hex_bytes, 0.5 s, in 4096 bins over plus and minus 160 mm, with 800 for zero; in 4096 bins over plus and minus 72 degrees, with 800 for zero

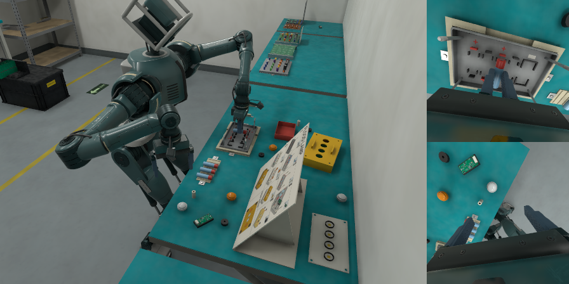R -126 673 798, 1 100 0, -94 1 -34, 110. L 140 777 1221, 1 100 -1, -32 -1 -95, 17. Base. Camera 826, 1 57 82, 100 -2 0

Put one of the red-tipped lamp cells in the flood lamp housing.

80080080080080080000080E8138A6800800800FFF800800800
